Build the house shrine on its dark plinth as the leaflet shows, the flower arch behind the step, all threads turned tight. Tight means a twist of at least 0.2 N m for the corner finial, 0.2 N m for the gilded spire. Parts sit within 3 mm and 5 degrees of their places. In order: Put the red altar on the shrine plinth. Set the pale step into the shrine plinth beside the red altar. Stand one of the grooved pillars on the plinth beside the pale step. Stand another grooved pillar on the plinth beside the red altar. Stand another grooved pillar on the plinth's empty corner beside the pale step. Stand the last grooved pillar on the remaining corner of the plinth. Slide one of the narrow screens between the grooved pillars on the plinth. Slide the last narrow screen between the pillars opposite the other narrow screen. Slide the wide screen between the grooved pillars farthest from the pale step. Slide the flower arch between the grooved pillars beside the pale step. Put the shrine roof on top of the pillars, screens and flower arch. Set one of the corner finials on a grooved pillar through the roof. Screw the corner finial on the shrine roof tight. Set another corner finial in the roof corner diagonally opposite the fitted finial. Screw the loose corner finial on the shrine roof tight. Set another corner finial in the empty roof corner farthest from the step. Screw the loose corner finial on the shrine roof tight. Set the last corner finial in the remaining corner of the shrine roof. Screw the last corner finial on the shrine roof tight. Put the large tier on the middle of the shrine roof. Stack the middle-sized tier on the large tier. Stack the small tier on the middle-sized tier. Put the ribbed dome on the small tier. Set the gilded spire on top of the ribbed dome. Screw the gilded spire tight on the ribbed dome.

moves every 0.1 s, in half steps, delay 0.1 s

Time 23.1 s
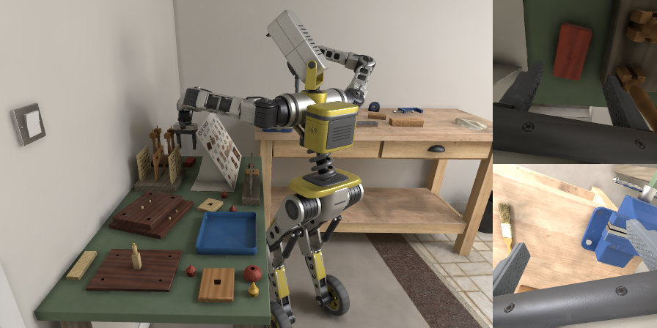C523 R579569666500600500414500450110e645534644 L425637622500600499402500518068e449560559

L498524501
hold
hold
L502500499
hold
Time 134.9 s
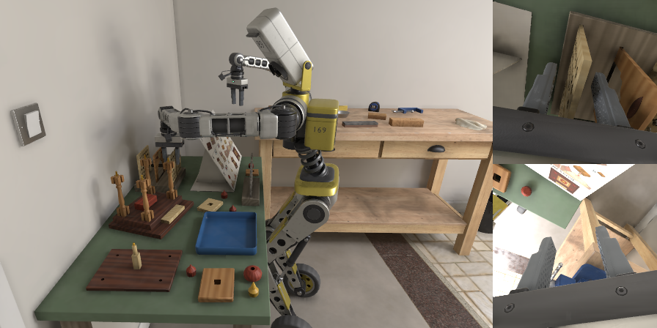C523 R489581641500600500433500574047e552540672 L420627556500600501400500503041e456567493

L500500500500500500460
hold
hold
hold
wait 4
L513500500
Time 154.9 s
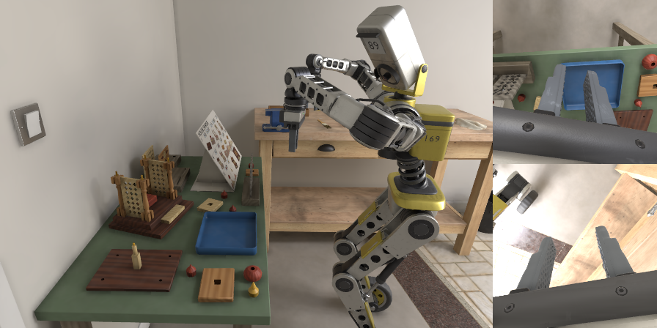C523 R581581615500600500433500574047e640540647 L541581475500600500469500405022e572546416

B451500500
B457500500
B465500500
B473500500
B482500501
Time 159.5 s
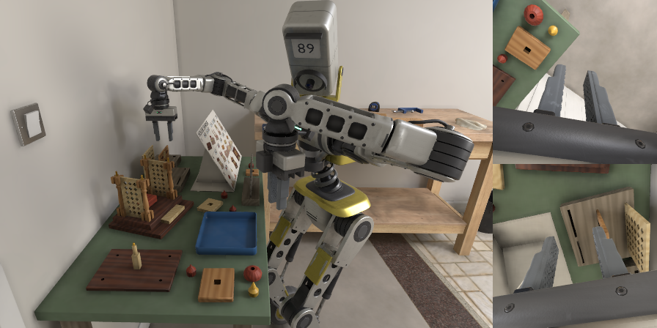C523 R414597543500600500400500504041e469549587 L518582392500600500545500411022e585546373

R406546564
R414540557
R433530542
R458518524
R478508510499498503500
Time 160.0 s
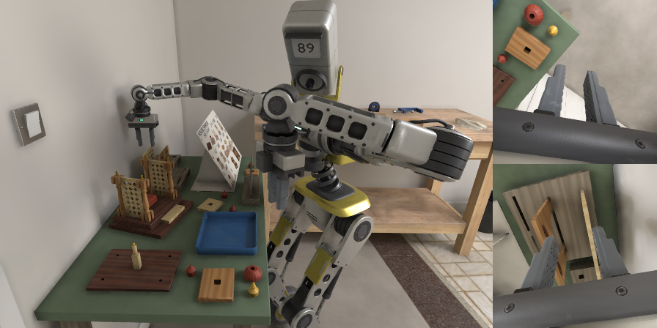C523 R393607557500600500400500502041e462552577 L517582392500600500545500411022e585546373

hold
R500500500500500500500
hold
R500500500
R498510505
R497524512
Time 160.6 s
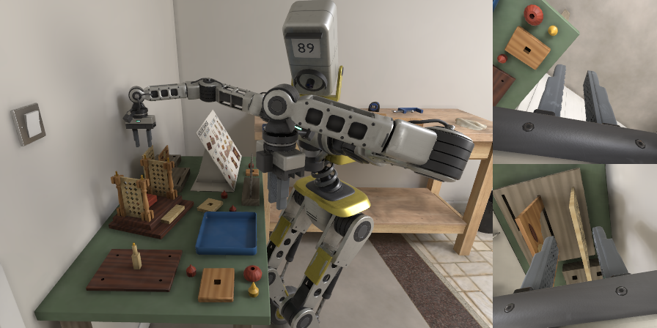C523 R391608558500600500400500501041e461552576 L518582392500600500545500411022e585546373

R499542522500502500500
R498554529
R500560533
R500558533
R502546528
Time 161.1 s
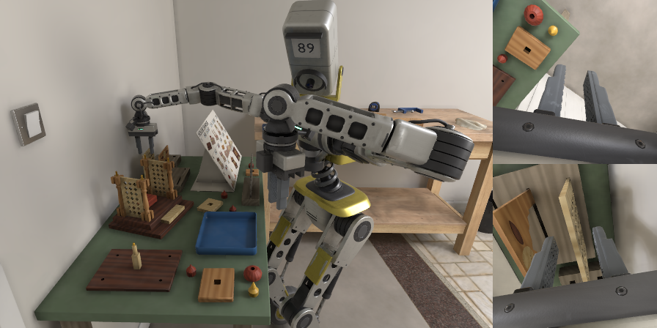C523 R391621565500600500400500502041e461558579 L518582392500600500545500411022e585546373

R500530520
R500514509
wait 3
R500500500
hold
R502502499
hold
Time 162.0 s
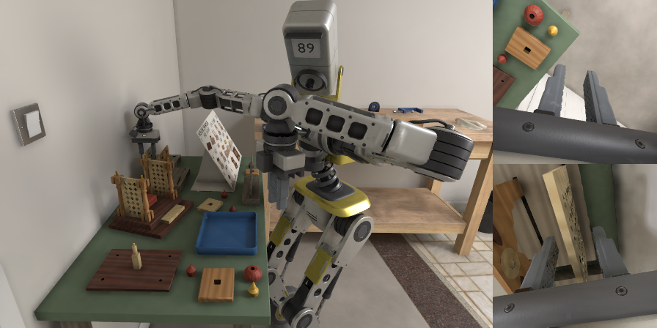C523 R391627569500600500400500502041e462560579 L518582392500600500545500411022e585546373

hold
hold
R500500500500500500460
hold
hold
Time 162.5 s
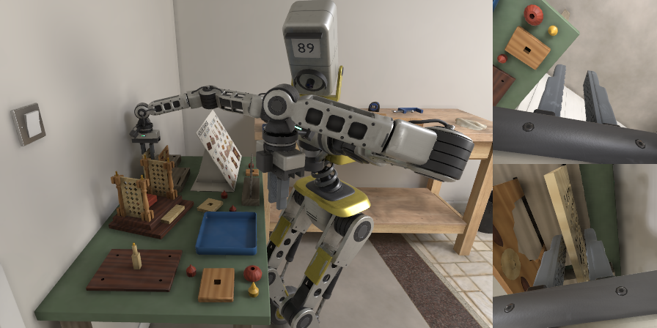C523 R391627569500600500400500502006e462560579 L518582392500600500545500411022e585546373

hold
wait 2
R500482500
R501462497
R502430486500502500500
R504408471500504500500
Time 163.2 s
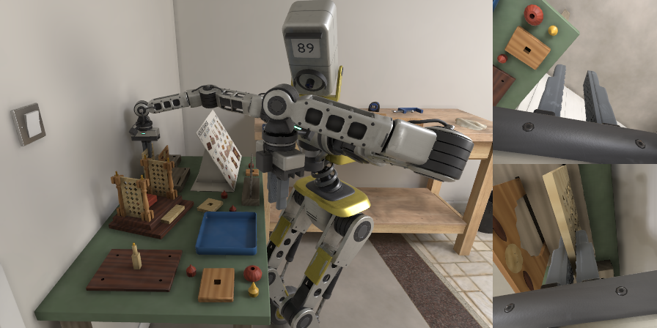C523 R391621568500600500400500502005e462557580 L518582392500600500545500411022e585546373

R506400446502508499500e499454483
R508408421501510497500e494452468
R508412408499510498500
R510412407500510500500
R511412409500512500500
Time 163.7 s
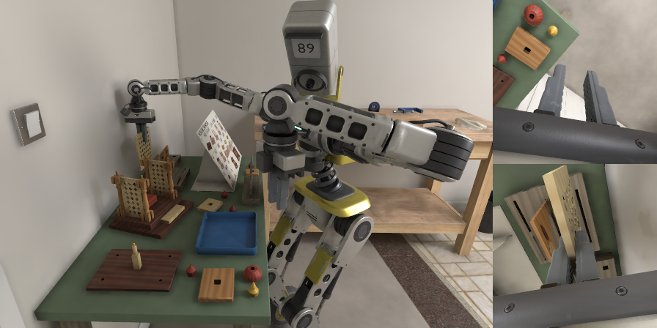C523 R393596550500600500401500510005e461545572 L518582392500600500545500411022e585546373

R511414409500512500500
R509416405500510500500
R510420403500512500500
R510434394500512500500
R512456388500514500500
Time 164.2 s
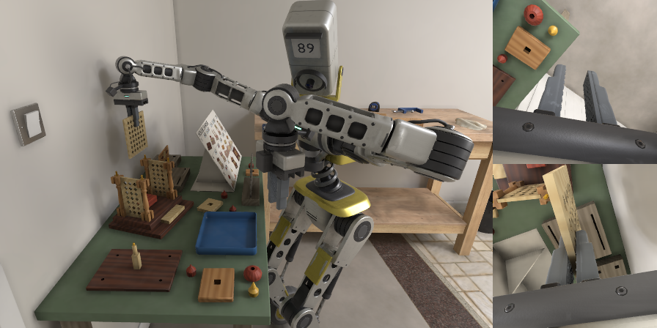C523 R396574525500600500402500521005e458536553 L518582392500600500545500411022e585546373

R511490391500514500500
R510516403498512501500
R504532438
R502534475500502500500
R501522497
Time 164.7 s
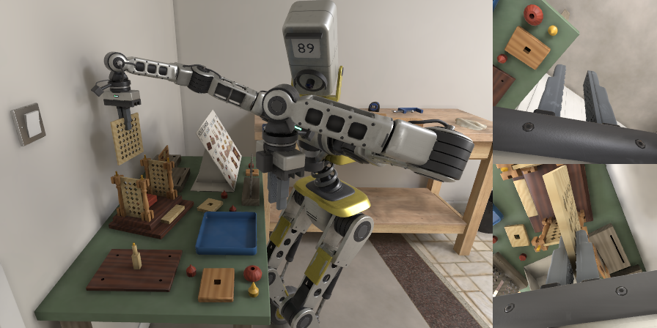C523 R398575501500600500405500530005e457537539 L518582392500600500545500411022e585546373

hold
hold
hold
R497514499
R497526499
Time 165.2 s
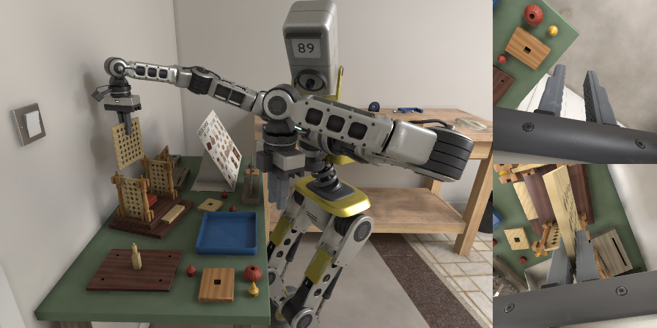C523 R399577501500600500405500530005e457538540 L518582392500600500545500411022e585546373

R500532500
R500526500
R500516500
hold
hold
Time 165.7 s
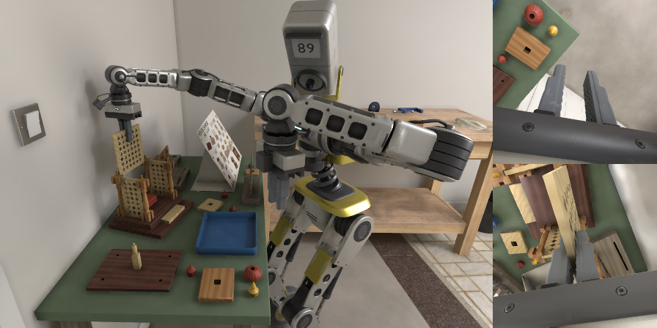C523 R398583501500600500405500530005e456540542 L518582392500600500545500411022e585546373

hold
R500514500e503500507
R500534500e501504511
R500560500
R500582500
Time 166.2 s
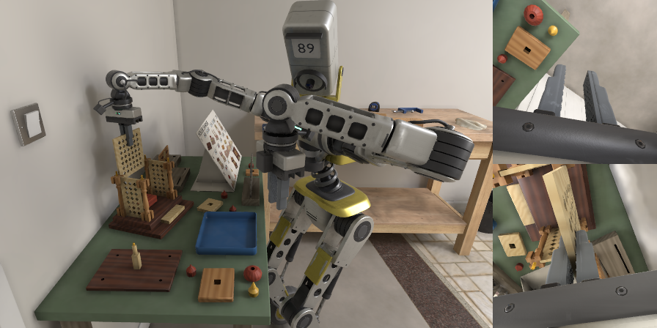C523 R398588501500600500405500530005e456540543 L518582392500600500545500411022e585546373

R500594500
R500594500498500501500
R500586500
R500576500
R500556500
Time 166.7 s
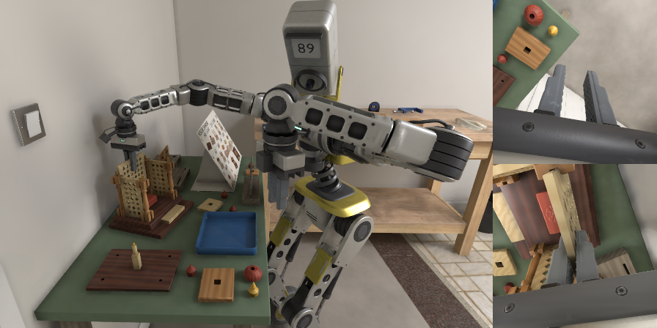C523 R398614501500600500405500530005e453551547 L518582392500600500545500411022e585546373

R500536500
R500516500
hold
hold
R501502502500500500517
hold
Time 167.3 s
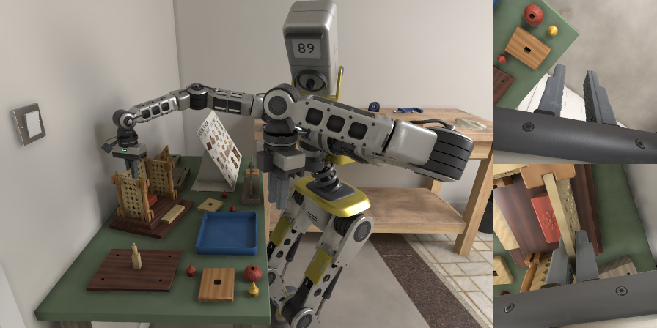C523 R398618501500600500405500530006e453553547 L518582392500600500545500411022e585546373

hold
hold
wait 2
R499484498
R500464500
R504432498
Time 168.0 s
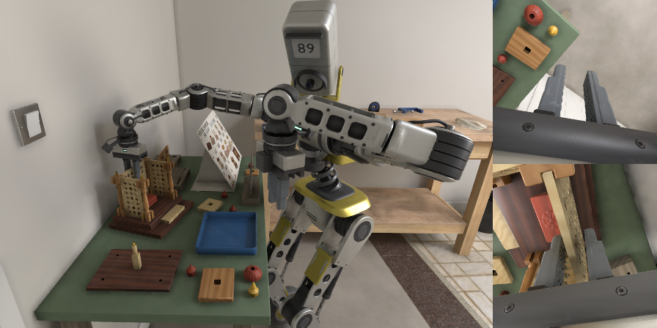C523 R398616501500600500405500530022e453552548 L517582392500600500545500411022e585546373

R513410499
R549418492
R587442488e521450550
R604464487
R602478488
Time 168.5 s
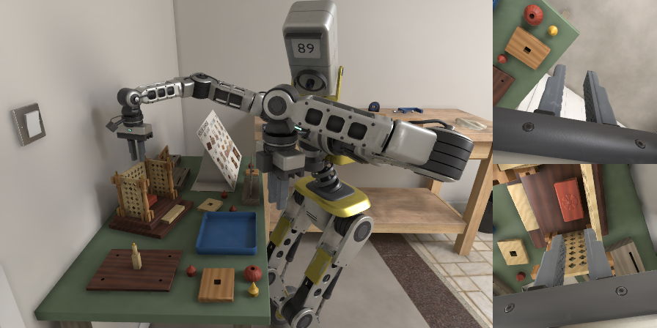C523 R408599500499600500405499530022e456542554 L518582392500600500545500411022e585546373

R579488490
R549494492
R524498495
hold
hold
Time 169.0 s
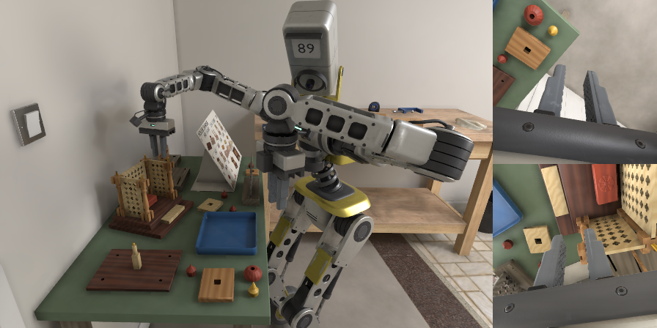C523 R426595497499600500405500530022e460538561 L518582392500600500545500411022e585546373

hold
B500500496
B503500486
B506500472
R497502504500502500500 B510500458
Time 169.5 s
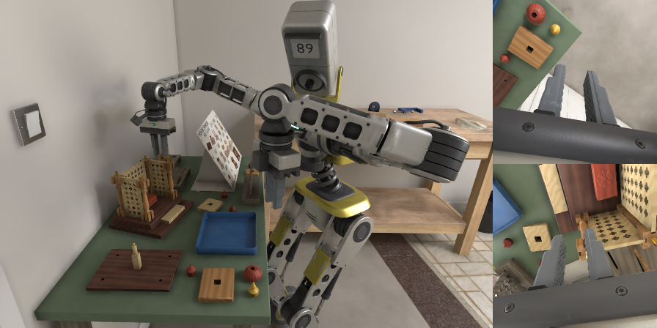C523 R425595502500600500406500534022e461538565 L512582393500600500542500409022e578546372

L496500502 B513499446
B515499436
B516499430
R501500502 B516499427
L500500500 B516499428
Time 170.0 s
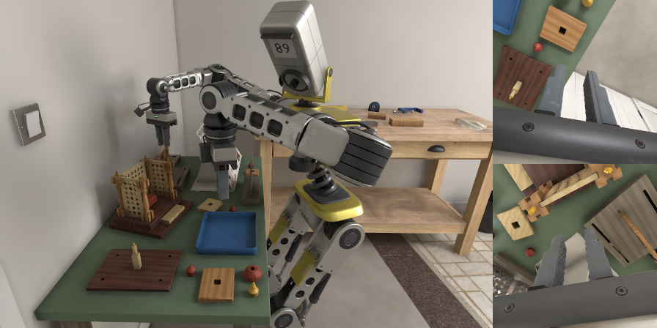C523 R422595533500600500417500556022e472538585 L481582406500600500519500402022e540546369

B515499431
B514499438
B512499448
B509500460
R500498497 L501500498 B506500473
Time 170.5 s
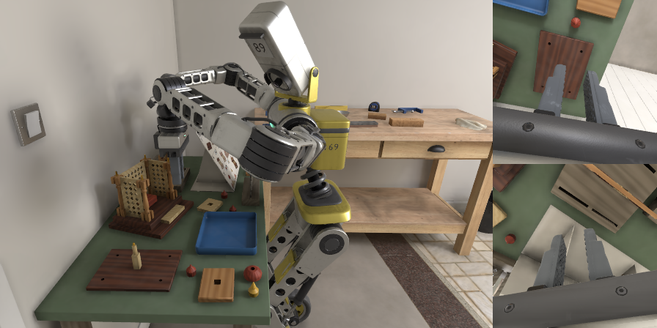C523 R426595560500600500431500573022e486538600 L456582423500600500497500400022e506545375

B503500488
R498500496 L502500497
hold
hold
hold
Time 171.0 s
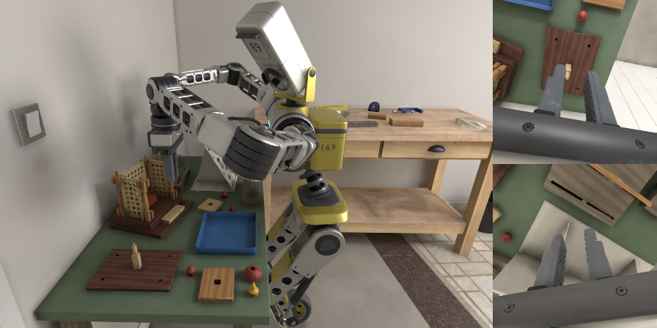C523 R427595562500600500433500574022e487538601 L454582424500600500495500400022e503546375

R491506499500488500500
R479516495500474500518
R461530489500450500500
R448540487500430500500
R439546486500422500500
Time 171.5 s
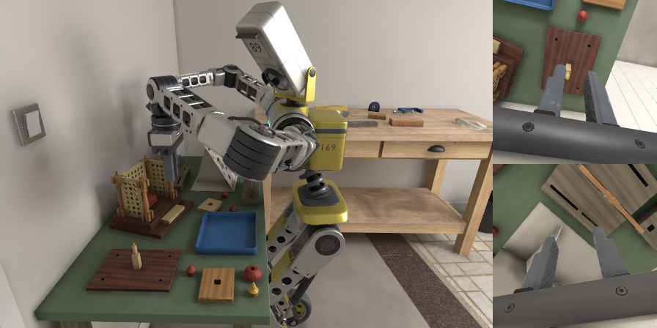C523 R419601560500600500412500547040e481542596 L454582425500600500495500400022e503546376

R440544487500424500500
R455532490500440500500
R472520495500462500500
R488510496499482502500
R496504499
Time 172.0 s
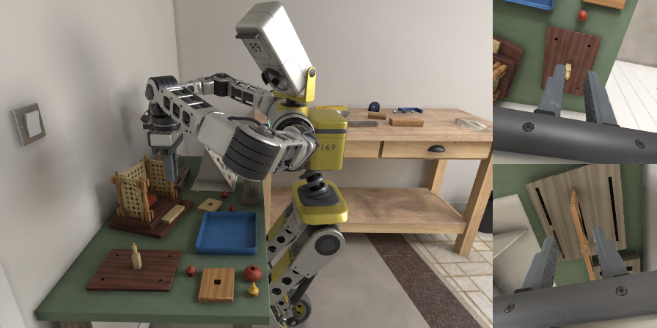C523 R409609558501600500400501503040e474548589 L454582425500600500495500400022e503546376

hold
R500498500502500501500
hold
R500500500500500500500
hold
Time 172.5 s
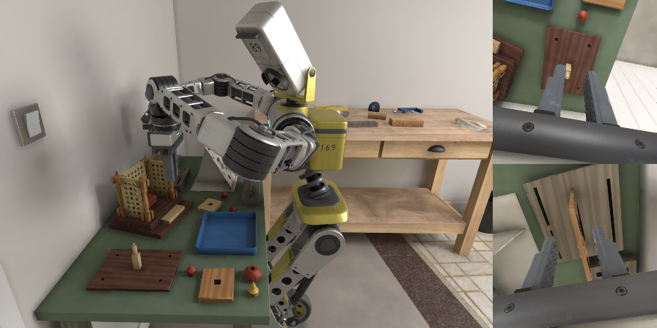C523 R409609558500600500400500502040e474548589 L454582425500600500495500400022e503546376

R500502500
R501510506
R500524514
R500540524
R500552532e503518512
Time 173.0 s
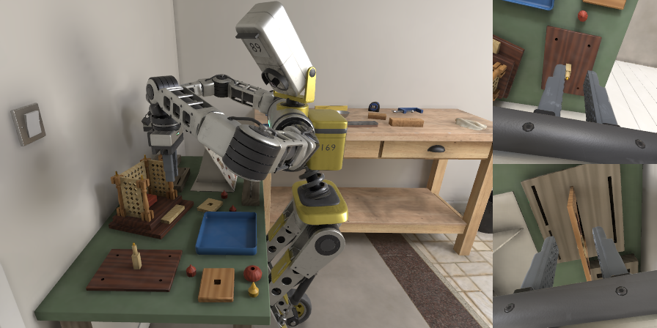C523 R409612560500600500400500502040e474549589 L454582425500600500495500400022e503546376

R500558534
R501556533
R500544527
R500530520
R500516510
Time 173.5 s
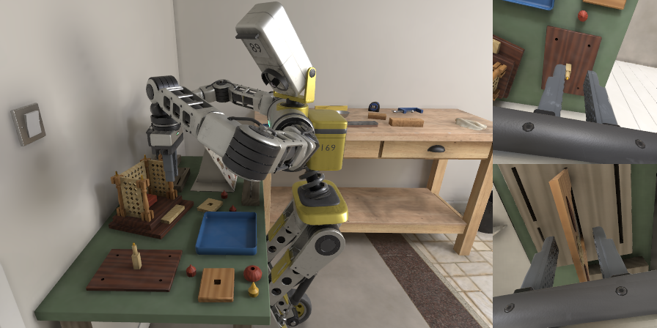C523 R409626568500600500400500502040e475555593 L454582425500600500495500400022e503546376

R500506503
hold
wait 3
R498498499
hold
hold
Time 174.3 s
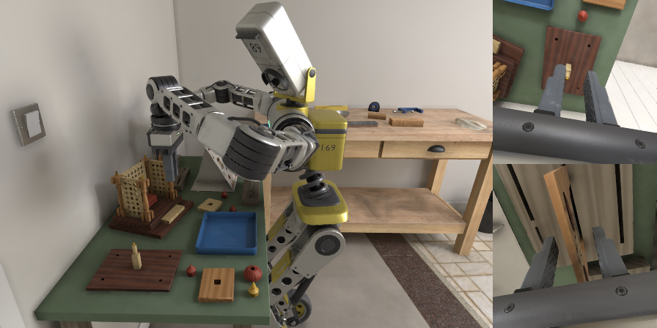C523 R409627568500600500400500502040e475556593 L454582425500600500495500400022e503546376

hold
R501500498500500500460
hold
R500500500
hold
hold
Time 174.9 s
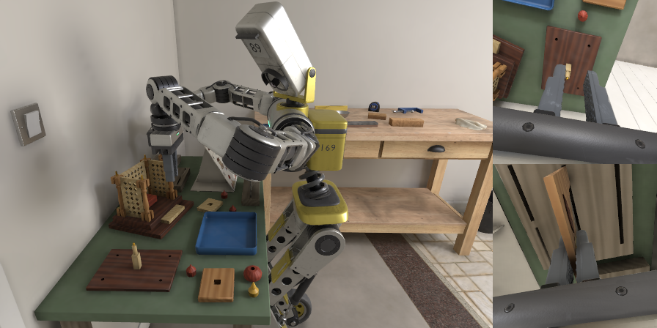C523 R409627568500600500400500502006e475556593 L454582425500600500495500400022e503546376

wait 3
R500484500
R500462500
R501428491
R504400481500502500500
R507386463500504500500
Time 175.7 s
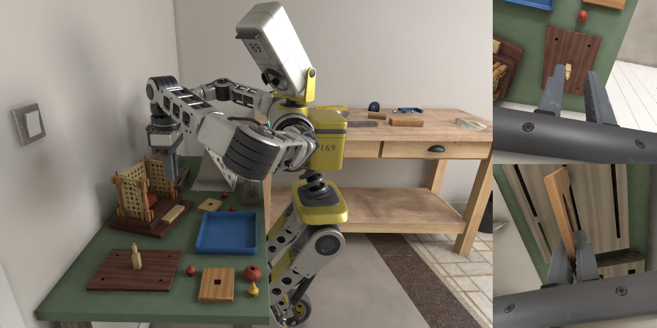C523 R409616567500600500400500503006e476550593 L454582425500600500495500400022e503546376

R510386448501506498500e500444473
R510388438501506498500e497442463
R511388437500508500500e496448460
R513394430500508500500e496452453
R514404422500508500500e495454445
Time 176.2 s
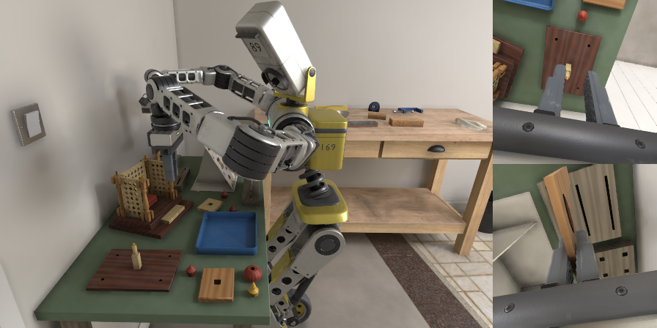C523 R411588554500600500400500508006e476539586 L454582425500600500495500400022e503546376

R517430404500510500500e491462440
R520456386500512500500e489472433
R521474377500514500500
R522482376500514500500
R523488374498514499500
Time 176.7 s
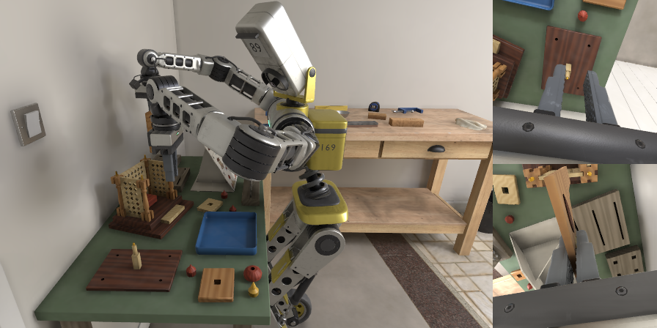C523 R416571527500600501402500518006e473529569 L454582425500600500495500400022e503546376

R522492376500514500500
R520504386499512502500
R517520404499510502500
R511532444
R503534478
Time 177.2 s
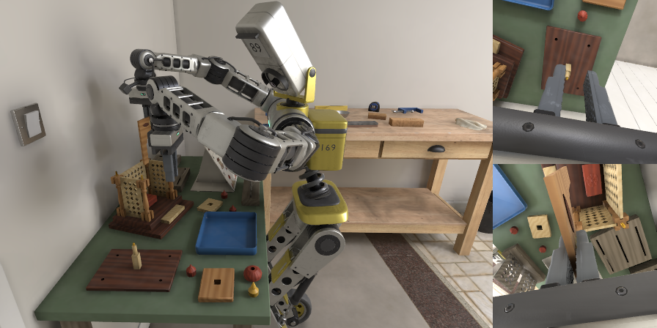C523 R422572494500600500405500530006e471530546 L454582425500600500495500400022e503546376

R500522497
hold
R499500502500502500500
hold
hold
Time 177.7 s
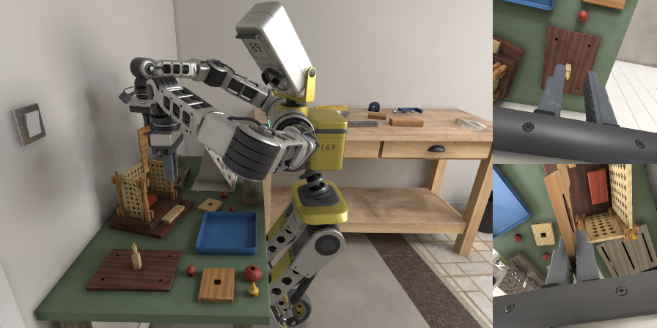C523 R422576493500600500405500531006e470531546 L454582425500600500495500400022e503546376

R502514501
R500526503
R500532503e499504509
R500528500
R501516498
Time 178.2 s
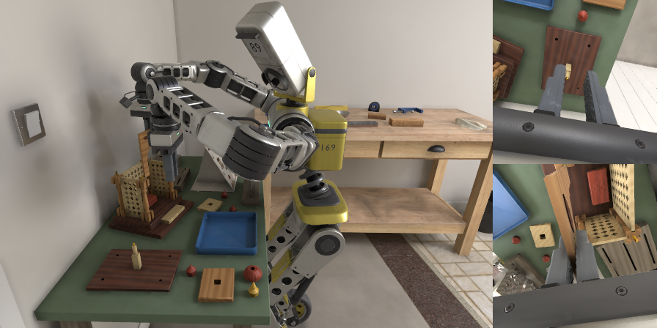C523 R422581494500600500405500531006e470532548 L454582425500600500495500400022e503546376

R500504500
hold
hold
R500514500
R500534500
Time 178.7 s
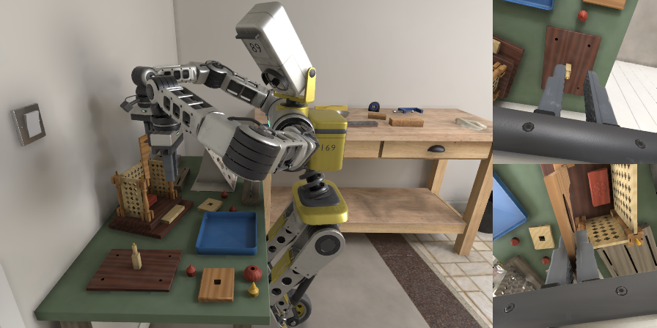C523 R422584494500600500405500531006e469533548 L454582425500600500495500400022e503546376

R500562500
R500582500
R500594500
R500594500
R500586500
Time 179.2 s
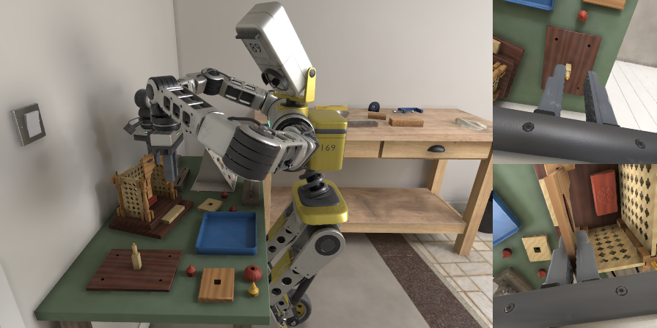C523 R422605494500600500405500531006e465542551 L454582425500600500495500400022e503546376

R500576500
R500556500
R502536501
R502516501
hold
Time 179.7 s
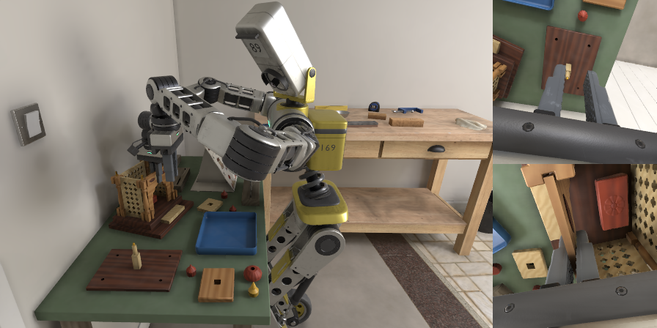C523 R422618494500600500405500531006e464548551 L454582425500600500495500400022e503546376

hold
R500502500500500500516
hold
hold
hold
